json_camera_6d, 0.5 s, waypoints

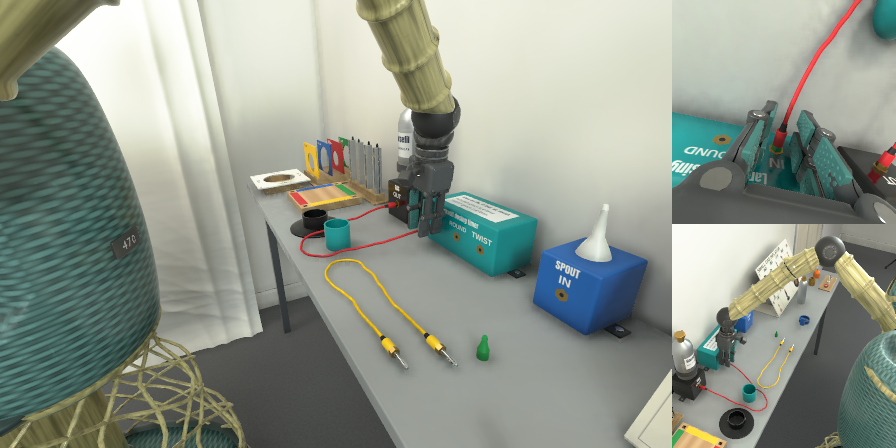R 193 -1 741, 3 87 48, -37 -44 82, 28. Camera 365, -7 -92 -39
{"arm": {"position": [0.193, -0.001, 0.741], "rotation": [-0.928, 0.208, -0.309, -0.371, -0.438, 0.819], "gripper": 0.028}}

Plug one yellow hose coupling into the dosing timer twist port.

{"arm": {"position": [0.171, -0.041, 0.679], "rotation": [-0.972, 0.187, -0.143, -0.215, -0.461, 0.861], "gripper": 0.044}}
